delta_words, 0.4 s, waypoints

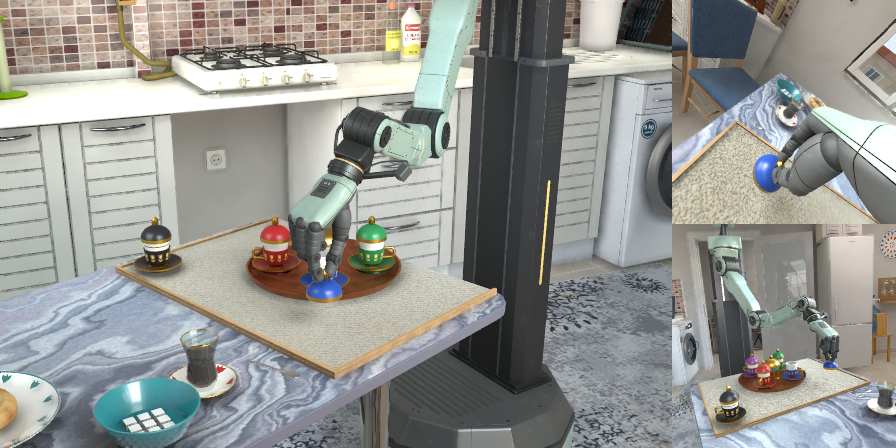R -24 552 1328, -3 100 -4, -69 -5 -72, 1, tips 19 41 148, 22 68 150, 8 54 76, -13 52 67. Base. Camera 671, 0 33 94, 100 0 0

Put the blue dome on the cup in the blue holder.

R left 3 up 30 away 120 tipaway 0 close 1t501509498i502491497m500499500r500500500 B500500500
